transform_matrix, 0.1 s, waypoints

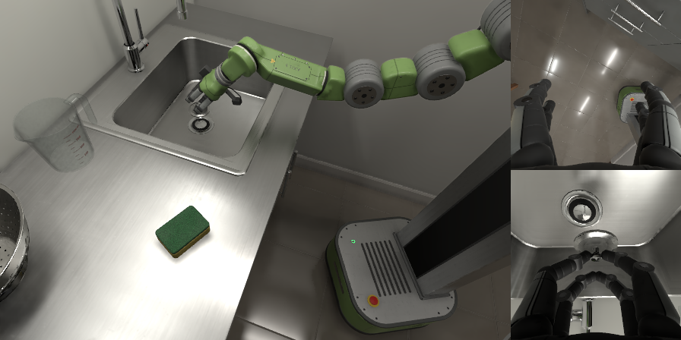R 781 -397 874, 58 -27 -77, 43 90 0, 13, tips 18 -14 145, 18 16 146, -18 5 146, -18 -5 146. L 592 544 954, 0 0 -100, 0 -100 0, 126, tips 18 74 147, 18 -74 147, -18 -74 147, -18 74 147. Camera 733 340 1520, -13 -57 -81, -99 13 6
right matrix: -0.694 0.431 0.577 0.781 0.333 0.903 -0.273 -0.397 -0.638 0.003 -0.770 0.874; gripper: 0.013; thumb: 0.018 -0.014 0.145; index: 0.018 0.016 0.146; middle: -0.018 0.005 0.146; ring: -0.018 -0.005 0.146
left matrix: 1.000 0.000 -0.001 0.592 0.000 -1.000 -0.002 0.544 -0.001 0.002 -1.000 0.954; gripper: 0.126; thumb: 0.018 0.074 0.147; index: 0.018 -0.074 0.147; middle: -0.018 -0.074 0.147; ring: -0.018 0.074 0.147

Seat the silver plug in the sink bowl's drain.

right matrix: -0.690 0.433 0.580 0.784 0.333 0.902 -0.276 -0.431 -0.642 0.003 -0.766 0.819; gripper: 0.000; thumb: 0.018 0.009 0.133; index: 0.018 -0.018 0.126; middle: -0.018 -0.029 0.122; ring: -0.018 0.029 0.122
left matrix: 1.000 0.000 -0.001 0.592 0.000 -1.000 -0.001 0.544 -0.001 0.001 -1.000 0.953
